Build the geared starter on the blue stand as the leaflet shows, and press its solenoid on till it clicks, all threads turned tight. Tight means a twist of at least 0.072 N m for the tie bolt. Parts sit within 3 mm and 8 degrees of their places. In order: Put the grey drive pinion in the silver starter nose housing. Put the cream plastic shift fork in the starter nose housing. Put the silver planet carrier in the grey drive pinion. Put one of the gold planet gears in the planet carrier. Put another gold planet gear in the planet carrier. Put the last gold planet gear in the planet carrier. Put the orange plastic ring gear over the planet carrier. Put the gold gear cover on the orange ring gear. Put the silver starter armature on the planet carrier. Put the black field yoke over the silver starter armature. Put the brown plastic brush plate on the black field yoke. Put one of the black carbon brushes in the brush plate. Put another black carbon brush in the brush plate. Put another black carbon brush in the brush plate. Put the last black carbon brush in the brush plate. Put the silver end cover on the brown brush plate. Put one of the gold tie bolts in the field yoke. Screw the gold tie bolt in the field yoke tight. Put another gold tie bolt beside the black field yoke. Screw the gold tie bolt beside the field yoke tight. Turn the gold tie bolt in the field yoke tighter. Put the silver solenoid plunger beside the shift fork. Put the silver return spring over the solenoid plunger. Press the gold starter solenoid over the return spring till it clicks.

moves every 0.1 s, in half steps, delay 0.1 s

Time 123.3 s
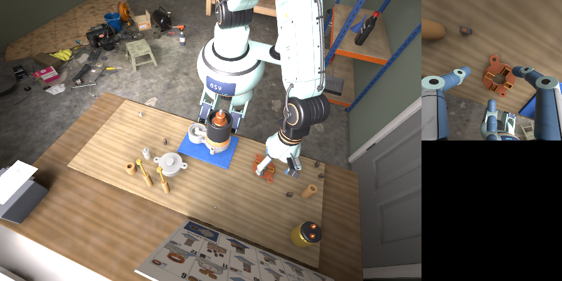C555 R559645332499600500411500545084t500449646i543525647m457525647e539522393

R499530498
R500516500
R500506500
hold
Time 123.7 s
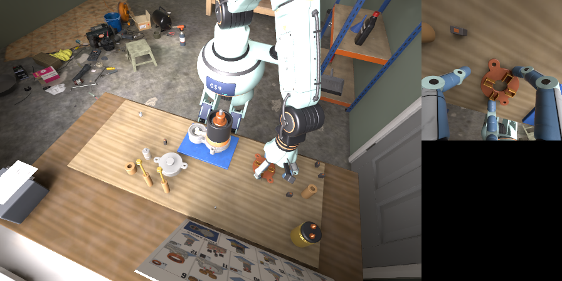C555 R559650332499600500411500547084t500449646i543525647m457525647e539526390

hold
Rt500505500i496498500
hold
Rt500505500i496498500
Rt500505500i496498500
Rt500505500i496498500
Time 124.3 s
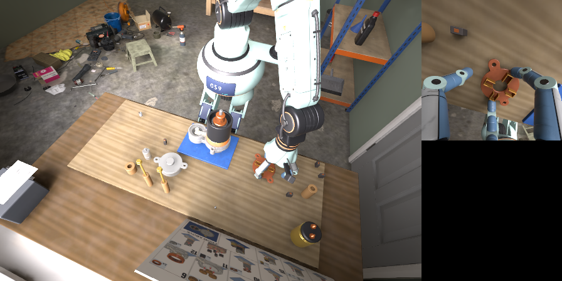C555 R559650332499600500412500547079t500454646i540523647m457525647e539526390

Rt500505500i495497500
Rt500505500i499500500
Rt500505500
Rt500505500
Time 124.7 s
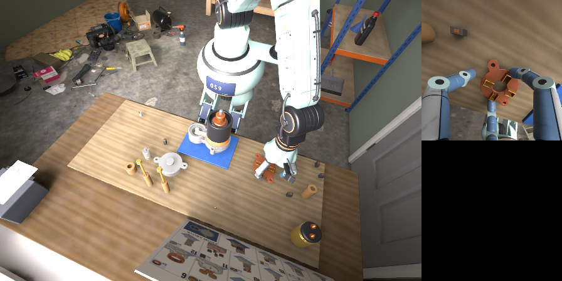C555 R558650332499600500411500547073t500460647i538522647m456525647e539526390

Rt500505500
Rt500505500
Rt500505500
Rt500505500
